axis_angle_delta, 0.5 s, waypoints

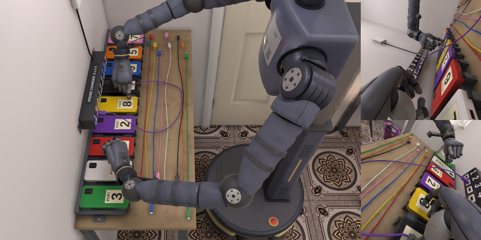R 597 -105 55, -4 3 -100, -6 100 3, 43, tips 15 7 121, 15 85 120, 7 44 74, -10 40 66, -21 39 59. L 632 196 80, 64 -42 -64, 2 85 -53, 1, tips 17 -35 106, 18 -58 108, 6 -43 74, -10 -40 66, -21 -39 59. Base. Camera 368 805 1144, 2 -58 -82, -100 -3 0

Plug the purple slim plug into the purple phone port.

right position: -1.7 -0.2 0.0; rotation: -0.16 -0.24 0.96 3.1; gripper: 2.9; thumb: 0.1 1.0 -1.3; index: 0.1 -0.9 -1.2; middle: 0.0 0.0 0.0; ring: 0.0 0.0 0.0; little: 0.0 0.0 0.0
left position: 0.0 0.0 0.0; gripper: 0.0; thumb: 0.0 0.0 0.0; index: 0.0 0.0 0.0; middle: 0.0 0.0 0.0; ring: 0.0 0.0 0.0; little: 0.0 0.0 0.0
base: 0.0 0.0 0.0
